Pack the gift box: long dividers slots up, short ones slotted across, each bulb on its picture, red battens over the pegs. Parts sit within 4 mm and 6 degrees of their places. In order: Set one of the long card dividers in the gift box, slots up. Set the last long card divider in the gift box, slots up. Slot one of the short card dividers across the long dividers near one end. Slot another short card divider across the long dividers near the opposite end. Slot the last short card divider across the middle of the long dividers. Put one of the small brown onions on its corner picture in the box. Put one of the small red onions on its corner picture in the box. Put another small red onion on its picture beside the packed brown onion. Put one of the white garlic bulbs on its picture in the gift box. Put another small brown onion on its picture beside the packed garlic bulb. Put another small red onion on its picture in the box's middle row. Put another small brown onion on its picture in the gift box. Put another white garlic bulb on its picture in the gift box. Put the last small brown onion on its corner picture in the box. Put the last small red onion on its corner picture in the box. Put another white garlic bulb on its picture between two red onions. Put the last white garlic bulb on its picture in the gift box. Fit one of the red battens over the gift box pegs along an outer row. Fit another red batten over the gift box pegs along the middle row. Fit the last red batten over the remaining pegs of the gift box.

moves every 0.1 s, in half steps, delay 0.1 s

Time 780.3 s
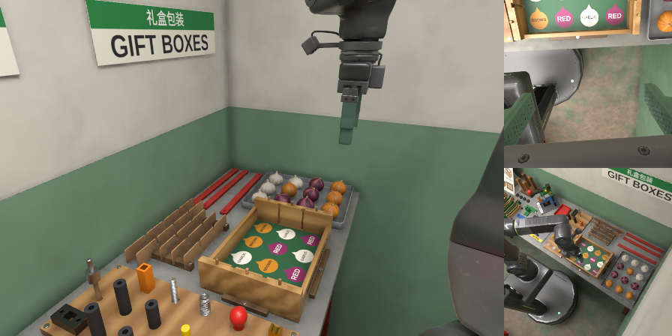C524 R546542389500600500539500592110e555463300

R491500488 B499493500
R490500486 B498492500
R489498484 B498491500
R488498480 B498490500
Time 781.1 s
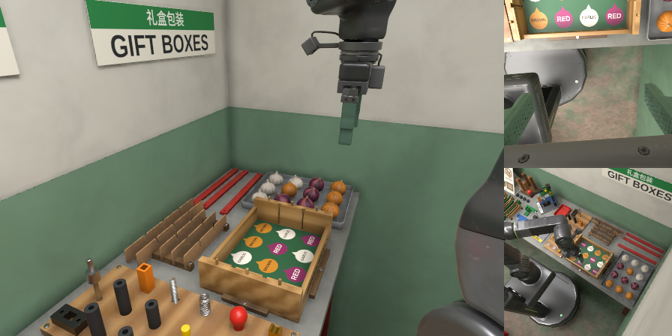C524 R546542390500600500539500592110e561463301

R485500475 B497486500
R482498474 B497485500
R482500474 B497485500
R482500474 B497484500
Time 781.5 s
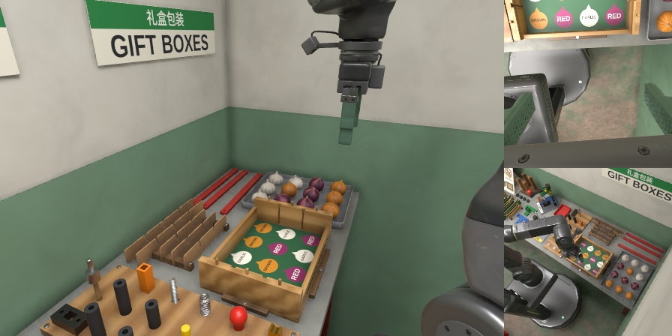C524 R546542390500600500539500592110e567463302

R480498472 B497484499
R480500472 B496484499
R482500472 B496484500
R482500472 B497484500
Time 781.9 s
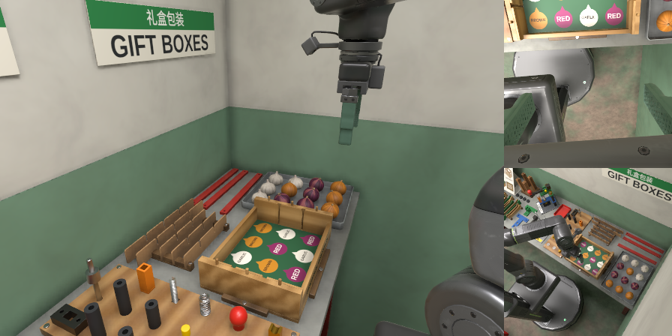C524 R546543390500600500539500592110e573463304

R480500472 B497484500
R481500474 B497484500
R483498476 B497485500
R483498476 B497485500
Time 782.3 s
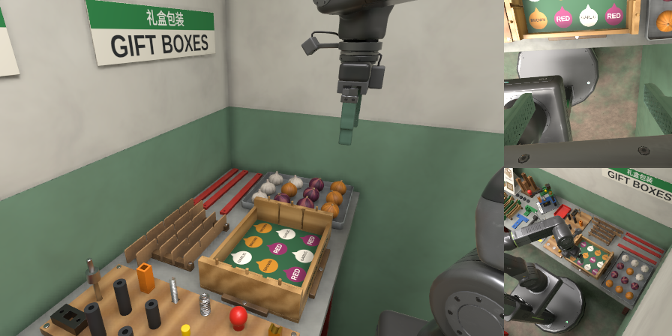C524 R546543390500600500539500592110e580463307

R482500474 B497486500
R483500476 B497486500
R484500478 B497487500
R487500481 B497488500
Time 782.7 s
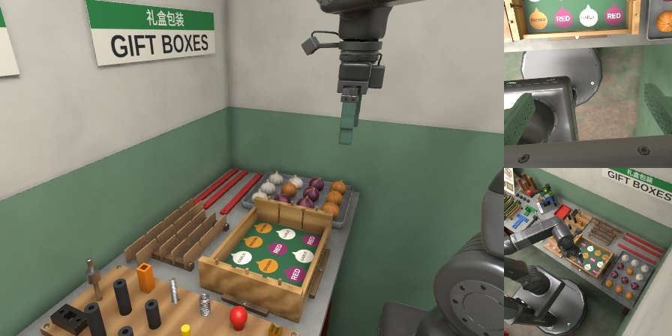C524 R546542390500600500539500592110e587464310

R487500481 B498489500
R487500483 B498490500
R489500484 B498491500
R492500486 B498492500
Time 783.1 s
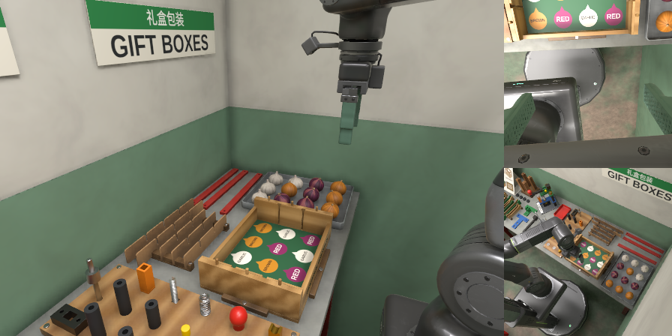C524 R546543390500600500539500592110e592464313

R492498488 B499493500
R492498492 B499495500
R494500493 B499496500
R496500495 B499497500
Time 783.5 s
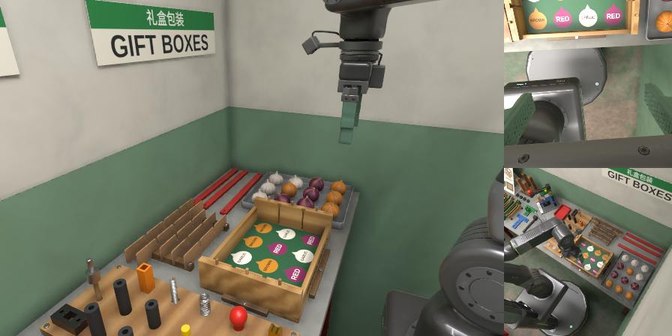C524 R546542390500600500539500592110e596464315

R497500497
hold
hold
hold
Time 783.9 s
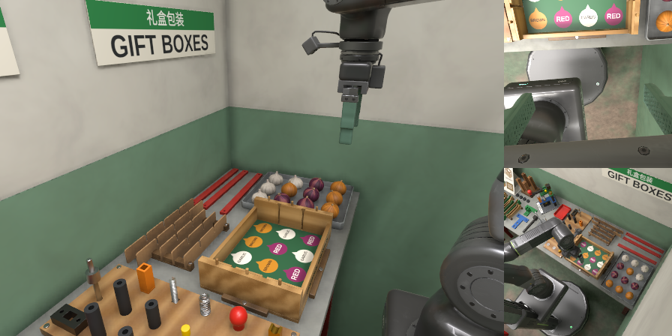C524 R546542390500600500539500592110e597464315

hold
B499497500
B498489500
B495476500
B492462500
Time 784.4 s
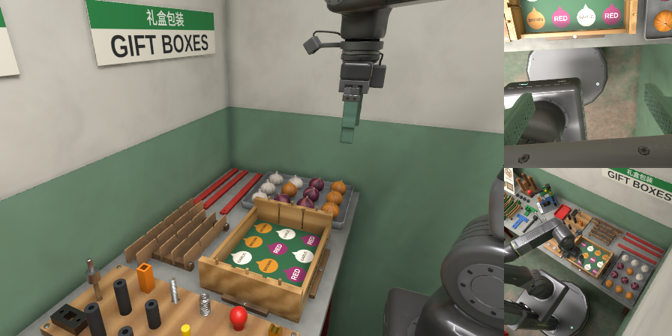C524 R547542392500600500539500592110e598464317

B489451500
B488445500
B487442501
B487442501
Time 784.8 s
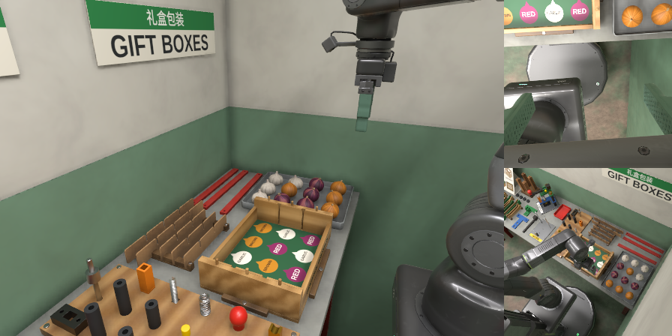C524 R561542411500600500539500592110e609464334

B488445500
B490451500
B492460500
B494472500
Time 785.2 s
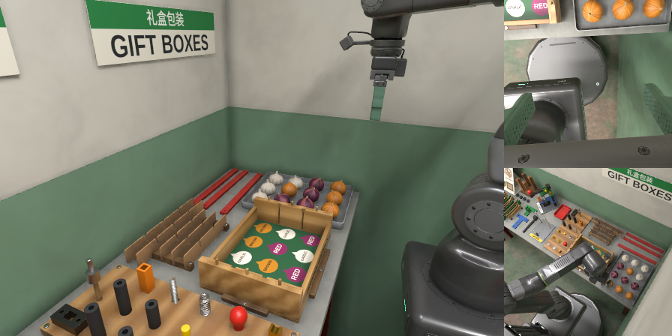C524 R575543431500600500539500592110e624464354

B496485500
hold
hold
hold
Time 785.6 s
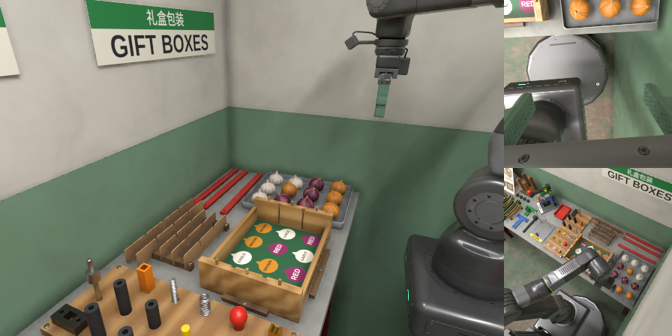C524 R578542435500600500539500592110e629465361

hold
hold
hold
hold
hold
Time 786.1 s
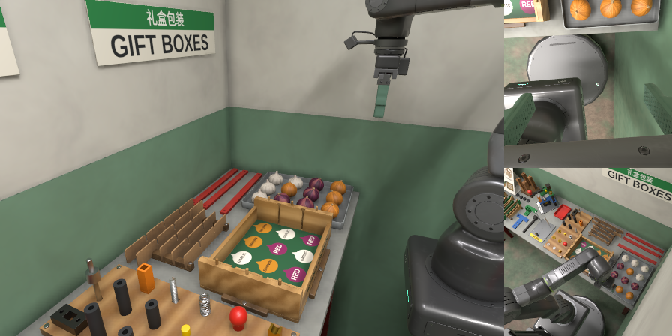C524 R578542435500600500539500592110e628464361

R500510500e500510500
R500528500e500528500
R500540500e500540500
R498542501e500542500
R498536499e500540500
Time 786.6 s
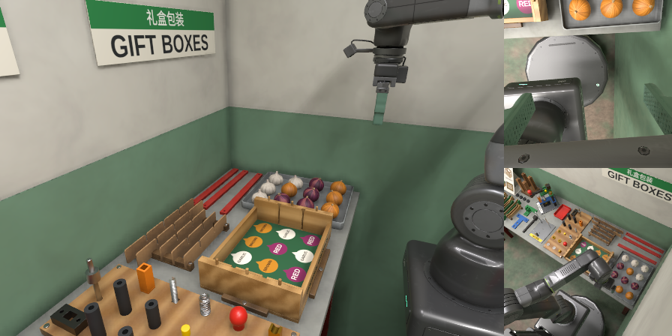C524 R578548435500600500539500592110e628470361

R499522498e502528499
hold
R500500500
hold
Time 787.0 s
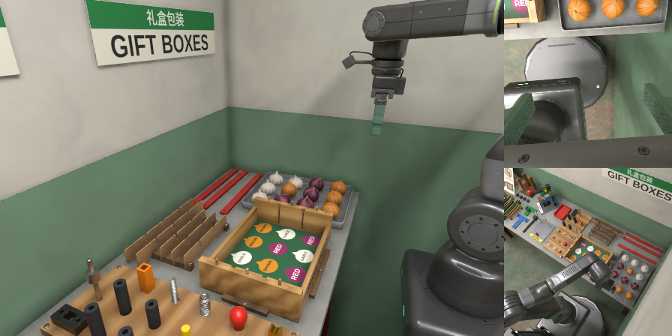C524 R578553435500600500539500592110e629476361

hold
hold
R467516494500512500460
R430532488500524500460
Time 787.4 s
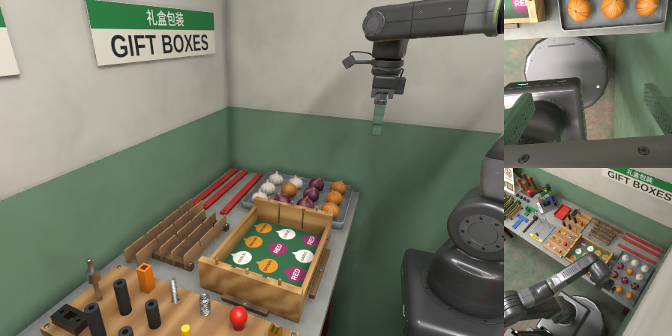C524 R577554435500600500540500592110e628475361

R402540483500532500460
R387542481500538500460
R381542481500540500460
R378542479501542502460
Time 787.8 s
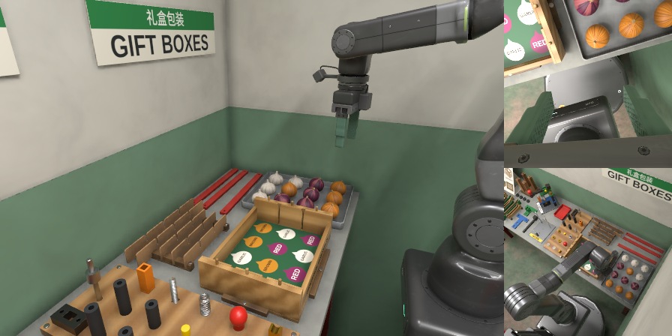C524 R555562432501600500562499578070e621474371

R380544479501542502460
R380544479499542502460
R380542479499542502474
R380542479501542502500
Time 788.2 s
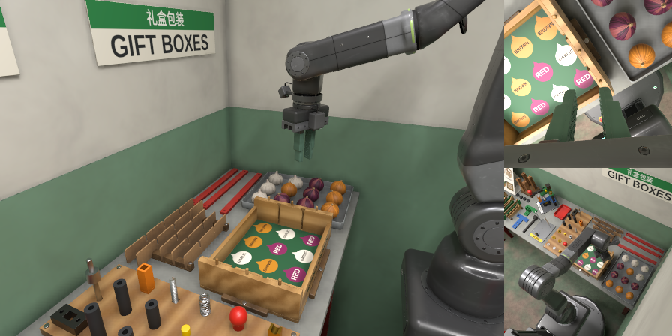C524 R529572427501600500584500555015e601474381

R380542479501542502500
R380542479501542502500
R380542479501542502500
R380544479501540502500
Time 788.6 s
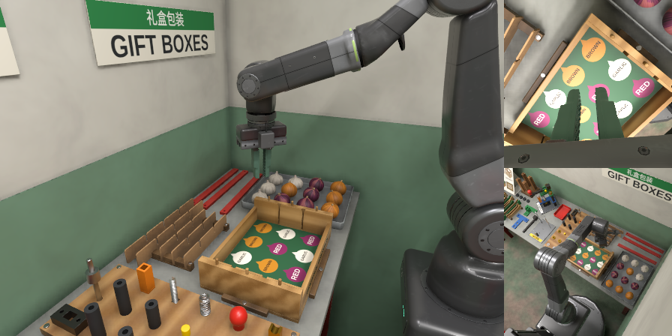C524 R502581423501600500597499526015e579480385

R383544480501540502500
R383544480499542502500
R383544480499542502500
R383546480501542502500
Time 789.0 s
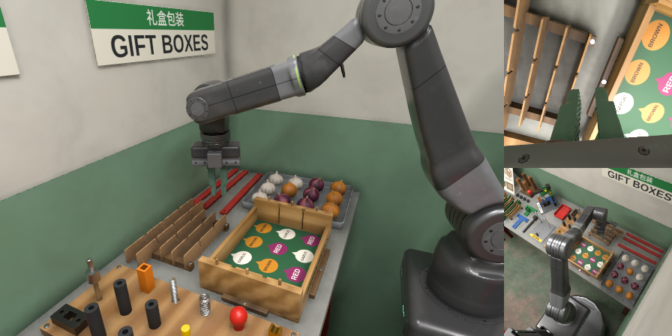C524 R476591419501600500600499495015e556491387

R385548480501540502500
R389548480501538502500
R409546485501532502500
R433542489501524502500
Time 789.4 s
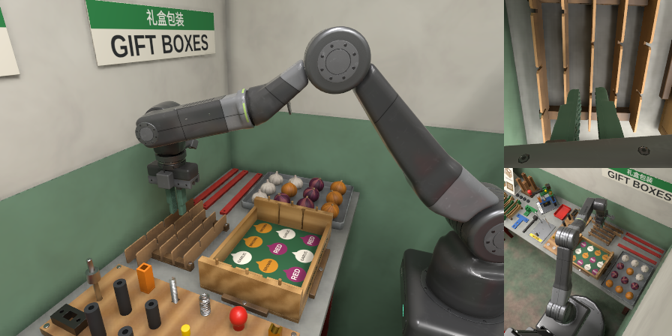C524 R451602414501600500594499466015e535508386

R465524495501514502500
hold
hold
R502498501
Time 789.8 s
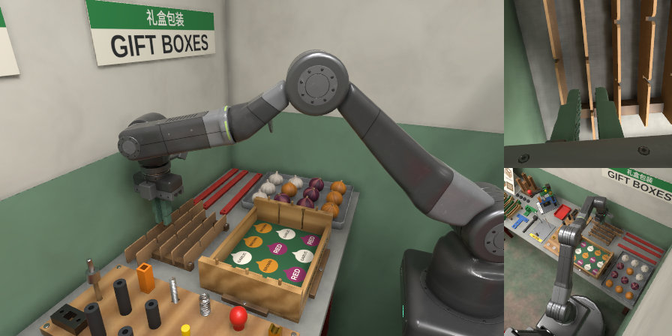C524 R445607413501600500591500458015e528517386

hold
hold
hold
R502496501
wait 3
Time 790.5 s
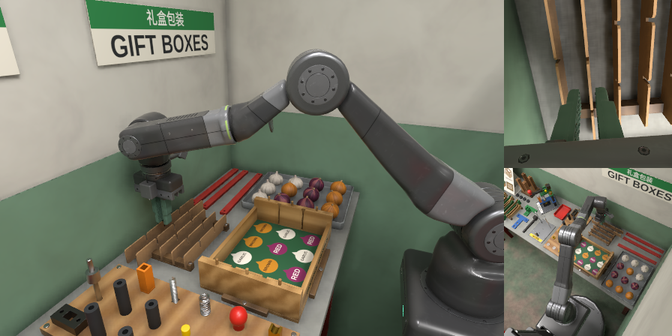C524 R445607413500600500591500458015e528517386

R503518497
R505536496
R503542497
R502534499
R502520499
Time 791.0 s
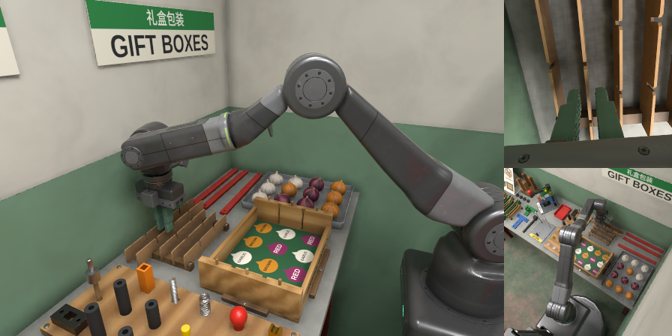C524 R445613413500600500591500458015e527519386

hold
hold
R502498501498500501486
hold
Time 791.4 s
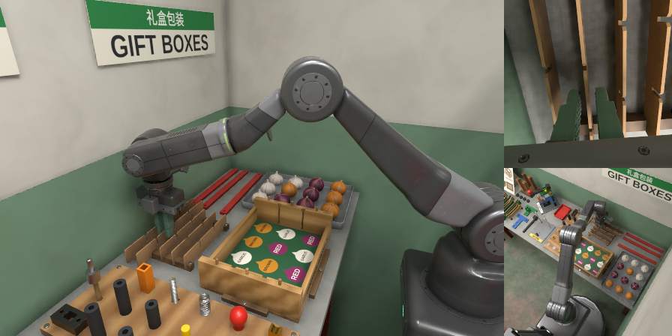C524 R445616413500600500591500458015e526520386

hold
R502498499
hold
hold
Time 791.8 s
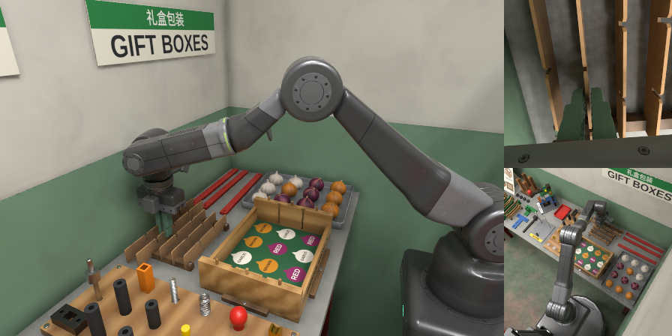C524 R445616413500600499591500458002e526520386

hold
hold
R502472499501500502505
R508446498
R528432490
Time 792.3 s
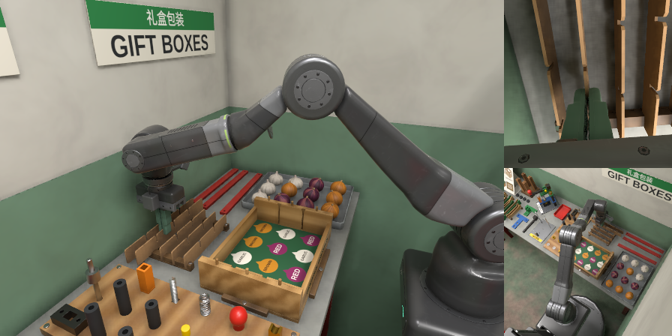C524 R445612413500600500591500458002e527519386

R552436484
R578444473
R596454465499500498500
R606462463
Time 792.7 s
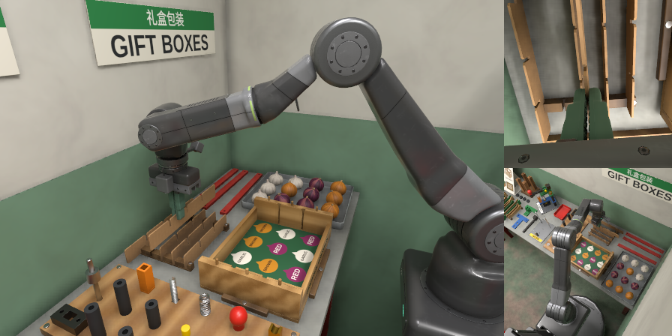C524 R458599408499600500591501458002e538506384

R608472464
R610480462
R610484462
R610486462
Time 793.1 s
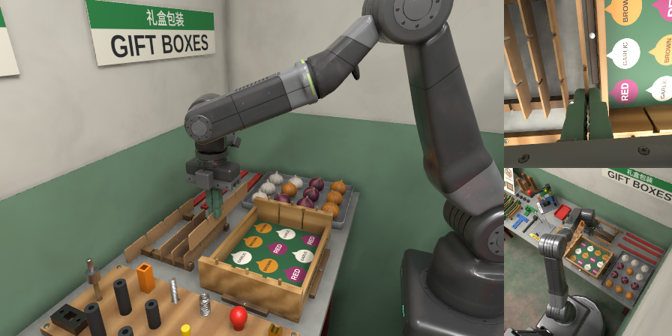C524 R482594399500600500591500458002e557490379

R612492461
R612498461
R606504463
R583512471
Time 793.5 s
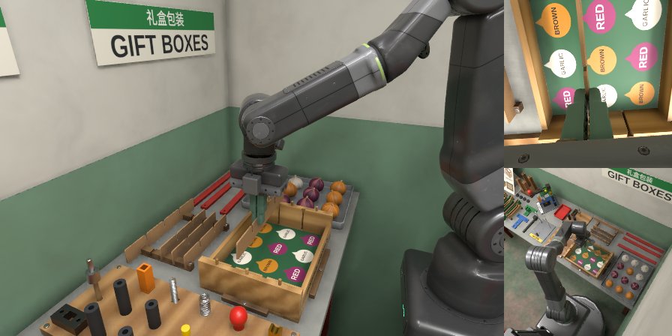C524 R506593391499600500591500458002e577480375

R557518480
R528514490
hold
hold
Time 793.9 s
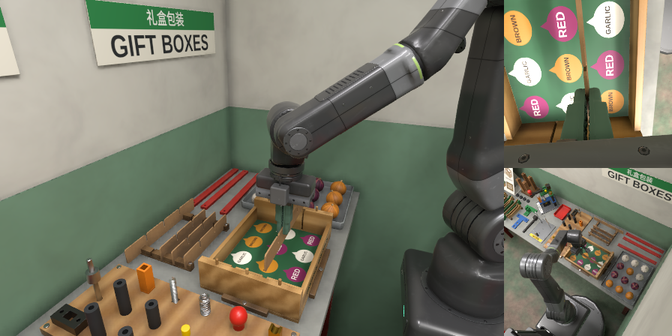C524 R517596387500600500591500458002e586477374

hold
R500506500
R501516498
R501530498
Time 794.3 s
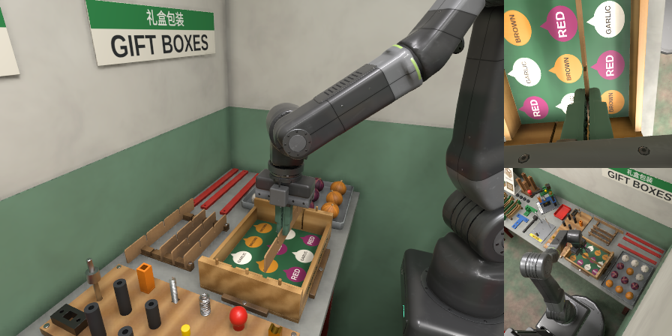C524 R516597387500600500591500458002e585477374

R500542500
R500556500
R502566499
R500556500501500502500
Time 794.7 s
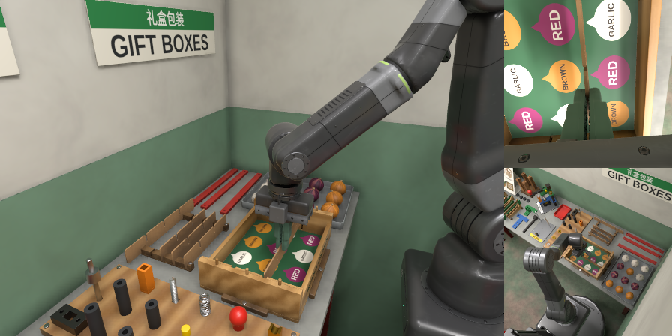C524 R516608387500600500591500458002e578480373

R500538500
R502518501
hold
hold
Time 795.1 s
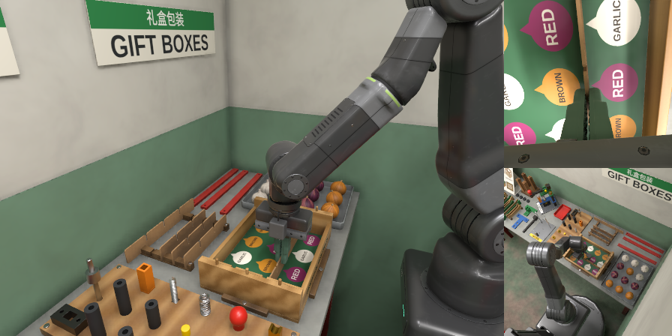C524 R516615387500600500591500458002e571483373

hold
R500500500500500500512
hold
hold
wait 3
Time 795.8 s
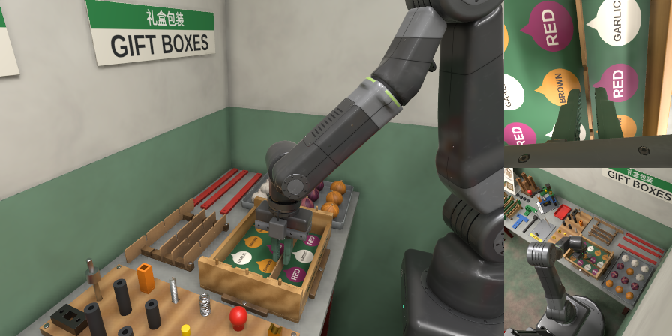C524 R516615387500600500591500458014e571483373

R502484499
R500462500
R482450509
R451452519
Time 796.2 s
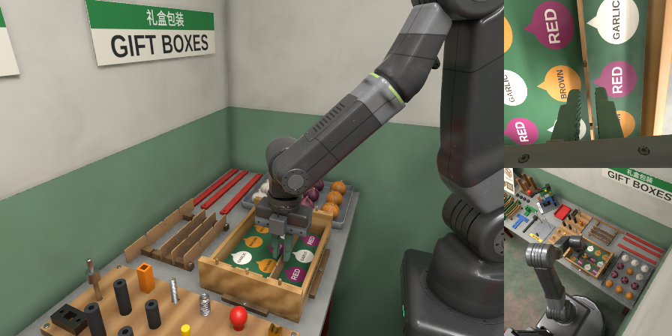C524 R516611387500600500591500458014e574481373

R421464530501500502500
R398476538
R387484543503500503500
R385488544
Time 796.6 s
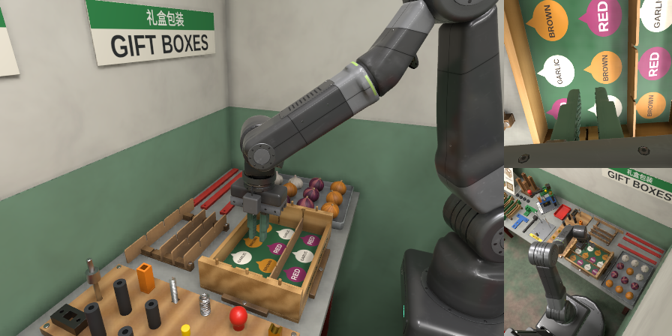C524 R500603393499600500591501458014e568484376

R387492543501500504500
R388496545
R387500543501500504500
R387502543
